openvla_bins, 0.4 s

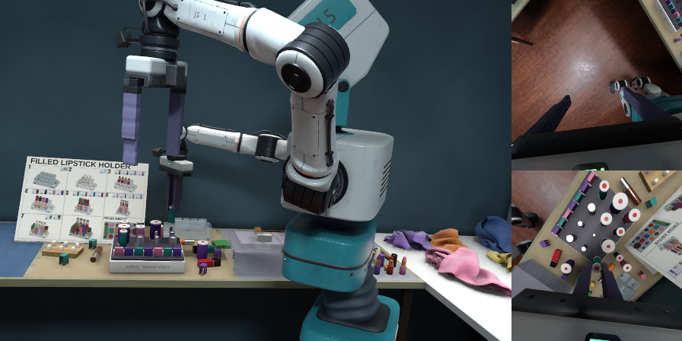R -277 124 1660, -10 98 18, -68 -20 71, 21. L -183 -31 887, -10 98 18, 35 -14 93, 128. Base. Camera 1390, 9 -98 -18

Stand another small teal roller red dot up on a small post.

125 158 133 128 128 128 1 128 128 128 128 128 128 255 128 128 128
